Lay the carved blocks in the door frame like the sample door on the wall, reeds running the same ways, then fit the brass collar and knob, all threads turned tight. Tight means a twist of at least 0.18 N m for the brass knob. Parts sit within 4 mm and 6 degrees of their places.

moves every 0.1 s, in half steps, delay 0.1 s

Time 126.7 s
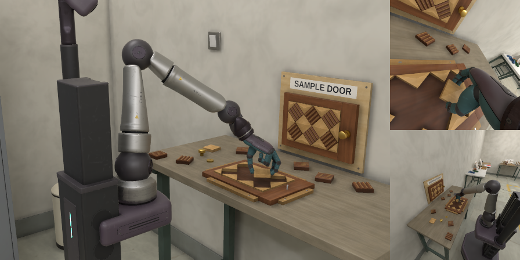C515 R556631607501600500599499488051t515515624i523581625m506581625r490543556l478542551e454533602

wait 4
R502498498
hold
hold
R500500498
hold
hold
R498510498
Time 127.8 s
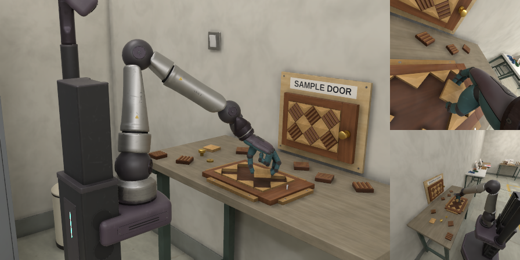C515 R557631607501600500599499489051t515515624i523581625m506581625r490543556l478542551e454533602

R496520498498498500500
R498528498
R498530498
R498526498
R500520498t501510499i500495500m500495499
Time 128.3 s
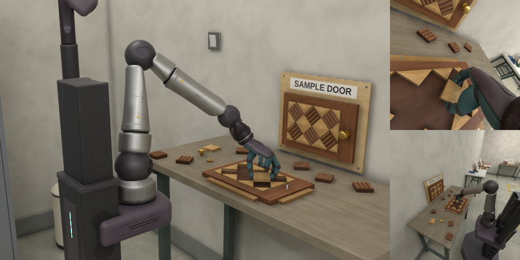C515 R556636607501600499599499489051t515515624i523581625m506581625r490543556l478542551e455533604

Rt500503500i500498500m500498500
Rt500499500i500501500m500501500
Rt500497500i500503500m500503500
Rt500496500i500504500m500505500
Rt500497500
Rt500497500i500501500m500501500r500499502l500499501
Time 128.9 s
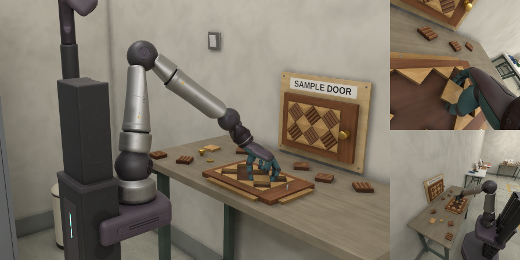C515 R556638607501600499599499489057t515511624i524584625m506584625r490543556l478542551e457534605

Rr500498504l500498504
Rt500499500r500499503l501497504
R498498498r500499506l501498505
R498496498r500499505l500500503
Rr500500504l500500503
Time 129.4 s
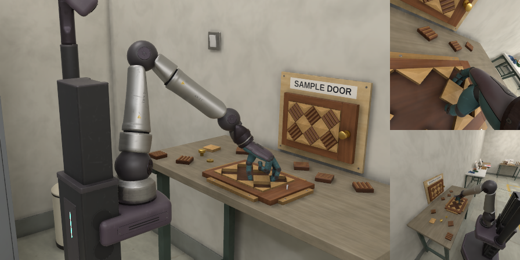C515 R556638607501600499599499489061t515509624i524585625m506585625r490541560l479539555e457534605

R500496498r500500502l500500503
Rr500500502
hold
hold
R500476498
R498454502t500496500i500504500m500504500
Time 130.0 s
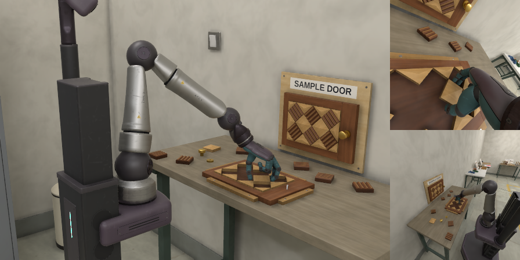C515 R556637607501600499599499489061t515509624i524585625m506585625r490541565l478539559e457534605

R493442513502496500500
R487444527500492500500m500503500
R475456555500486500500
R465468580500478500500
R454480609500470500500
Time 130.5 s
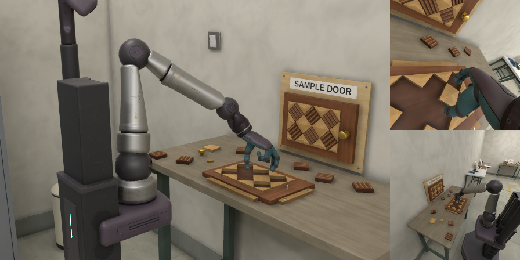C515 R555628611501600499600499493068t515505624i524588625m506588625r490541566l478539559e451532599

R448490626500464500500
R443496638500462500500
R439498642502460500500
R438498647502460500500
R438500647502460500500
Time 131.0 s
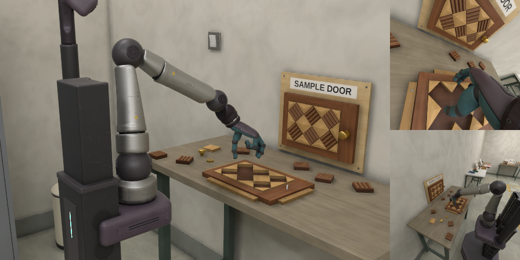C515 R545626636502600499599498516068t515505624i524589625m506588625r490541566l478539559e446532598

R437500645502460502500
R439500644502460502500
R439498644502460502500
R439500644502460500500
R437506645502460500500
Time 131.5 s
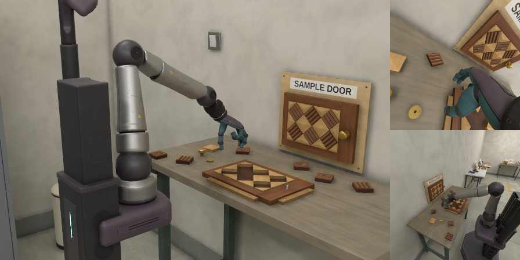C515 R533626666501600500590499543068t515505624i524589625m506588625r490541566l478539559e446533604

R439514642502460500500
R444522634502462502500
R449528619502466502500
R459528598502472502500
R467524577502478500500
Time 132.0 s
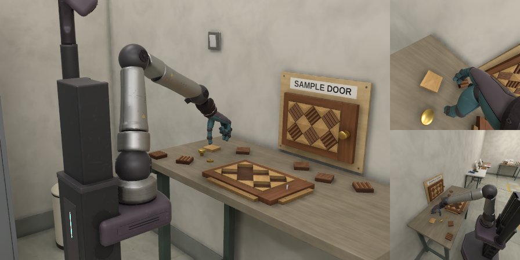C515 R522629694501600500576499565068t515505624i524589625m506588625r490541566l478539559e449538615

R477518554502484500500
R483512534
R490506519e498508516
R495502509500498500500e495506511
R498500502500498500500e497504506
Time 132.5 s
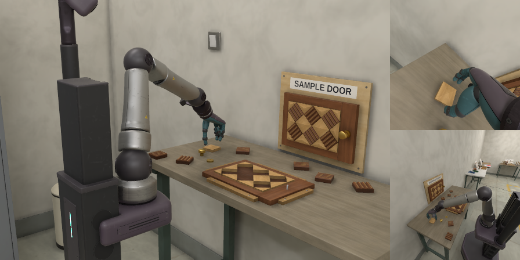C515 R517633706501600501568499573068t515505624i524589625m506588625r490541566l478539559e451541621

hold
hold
hold
hold
R500514496
R500528496t500501500i500499500
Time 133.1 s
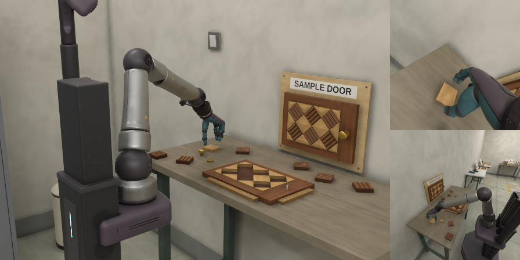C515 R517633707501600501568499574068t515505624i524589625m506588625r490541566l478539559e451541622

R500538496t500506500i500497500m500497500
R500536496t500504500i500496500m500496500
R500526496t500507500i500496500
R500516498t500504500i500495500m500496500
R500508498t500504500i500495500m500495500
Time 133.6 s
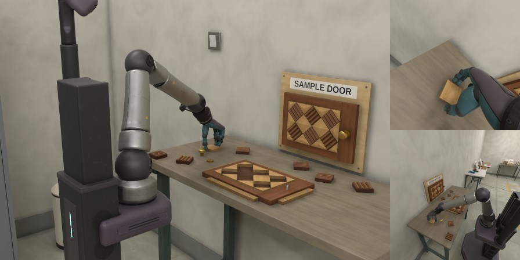C515 R517639706501600501568499574060t515510624i524585625m506585625r490541566l478539559e452543625

Rt500504500i500495500m500495500
Rt500501500i500499500m500499500
Rt501507499i500497500m500498499r500500499l501500499
Rt501515499i499494500m500495499r500500497l501500497
R500494498t501519497i499491499m500492498
R500474498r500500497
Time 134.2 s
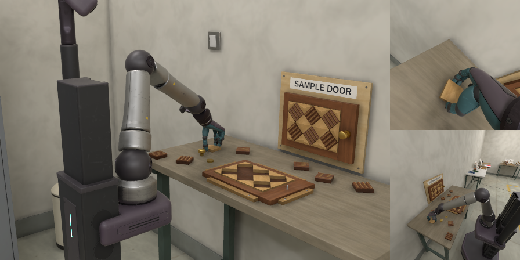C515 R517640706501600501568499574052t515514624i524581625m506581625r490541564l479539557e452543625

R502454496t501518497i499489499m500490498r500500497l501500498
R506442481500496500500t501517498l501501498
R513442465500492500500t501516498m499491499r500500497l500500498
R522444434500486500500t501515498i500491499r500500497l500500498
R531448407500480500500t501515498i500492499m500493499l500500498
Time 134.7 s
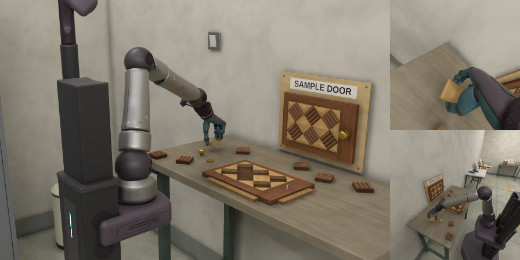C515 R518632703501600501566499575051t515514624i523580625m506580625r490540560l479540554e452540620

R540462376500474500500t501513498i500493499m500494499r500501498l500501498
R547476355500470500500
R551488342500466500500t501512499i499494500m500495499r499501498l500501499
R551494336500464500500r499501499l500501499
R553496336500464500500
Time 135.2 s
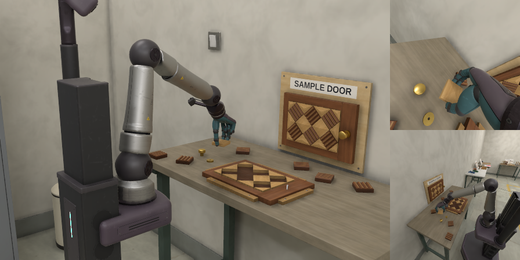C515 R527626677500600501551499586051t515514624i524580625m506580625r490541557l479541552e460532599

R553498334502464500500r500502499l500501499
R555500334502464500500
R553502338502464500500
R550510349500466500500e526502498
R545518363500468500500
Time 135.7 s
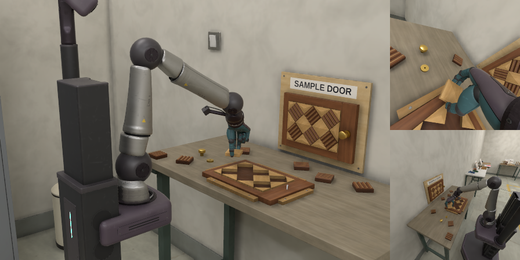C515 R537627645500600501528499596051t515514625i524580626m507580625r490543556l478542551e462531588

R537522386500474500500
R530522409500480500500
R520518434500486500500
R512512455500490500500
R507508473
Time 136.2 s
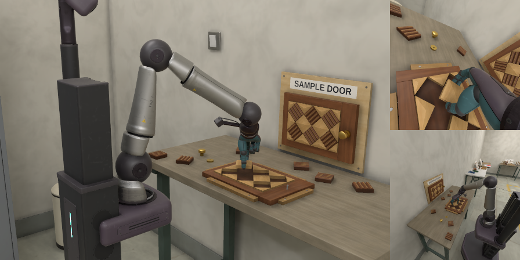C515 R543631625500600502513498599051t515514625i524580626m507580625r490543556l478542551e469532588

hold
hold
R500500498498500500500
hold
hold
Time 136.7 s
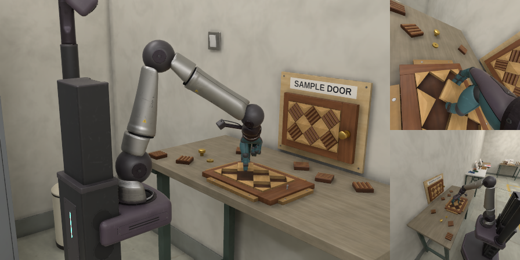C515 R544631623500600501512499599051t515514625i524580626m507580625r490543556l478542551e471532589

R498498498
hold
R498500498
R498508498
R498518498
R498528498
R500530498
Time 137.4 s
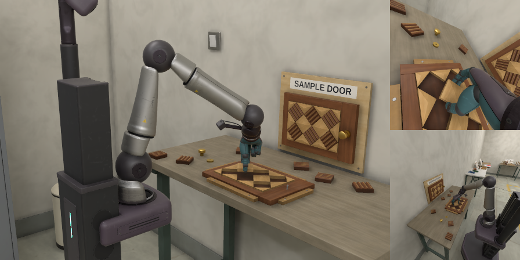C515 R544633623500600501512499599051t515514625i524580626m507580625r490543556l478542551e472533589

R500526498
R498518500t500509499i500495499m500496499
R498512500t500503500i500498500m500499500
Rt500499500i500501500m500501500
Rt500497500i500503500m500503500
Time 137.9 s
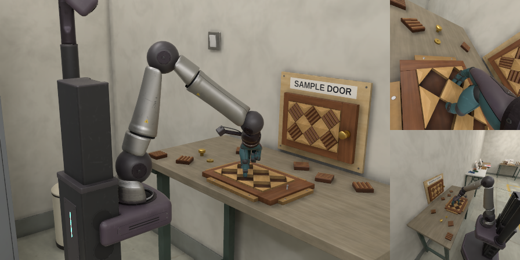C515 R544637623500600501512499599052t515513625i524580625m507581625r490543556l478542551e474533590

Rt500496500i500504500m500504500
Ri500504500
Ri500502500r500499502l500499501
Rr500500504l501497503
Rr500499505l500499504
R500496498r500499503l500499503
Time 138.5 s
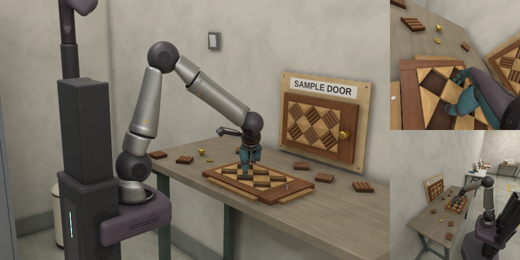C515 R544638623500600501512499599061t515509625i524585626m507585625r490543559l478540553e475534590

R500494498r500497504l500499506
Rr500498504
Rr500499505
R498498498r500500502
Rr500500502
hold
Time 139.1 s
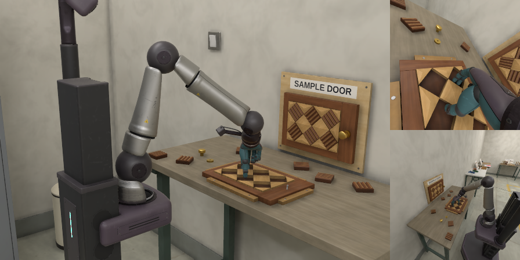C515 R544637623500600501512499599061t515509625i524585626m507585625r490540565l478539559e474533590

hold
R500476498
R500454502t500496500i500504500m500504500
R499442514
R499444534i500503500
R502458566500502500500
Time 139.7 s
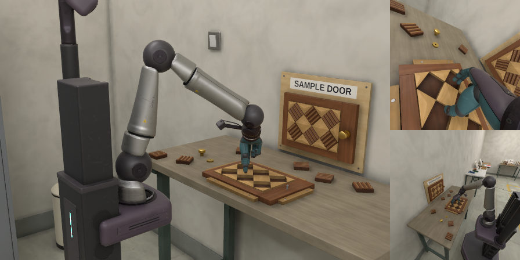C515 R544631624500600501512499599067t515506625i524588626m507588625r490540566l478539559e471533589

R505472596
R508484628500504500500
R510494650
R510498664502504500500
R510498670502506498500
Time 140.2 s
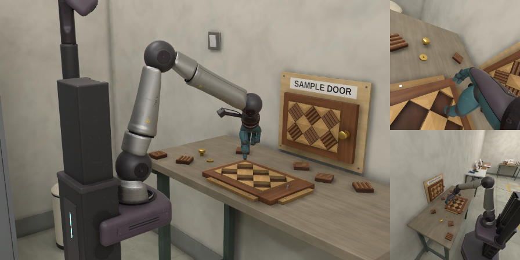C515 R546627646499600500513500599068t515505625i524588626m507589625r490540566l478539559e472533593

R508498672e529530578
R508502672502506498500
R507510660
R508520644502504500500
R507526618
